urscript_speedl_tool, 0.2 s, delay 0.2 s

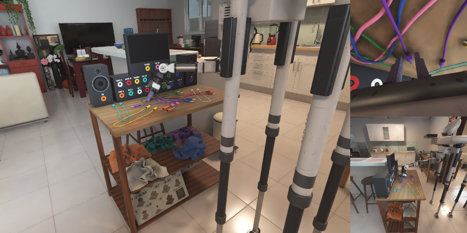R -194 389 1243, -52 85 -8, 16 1 -99, 26. Base. Camera 1209, -2 39 92, 100 5 0

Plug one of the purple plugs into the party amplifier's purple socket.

speedl(in_tool([0.000, -0.002, 0.004, 0.00, 0.00, 0.00]), a=5)
rq_move(194)
set_base([0.000, 0.000, 0.00])
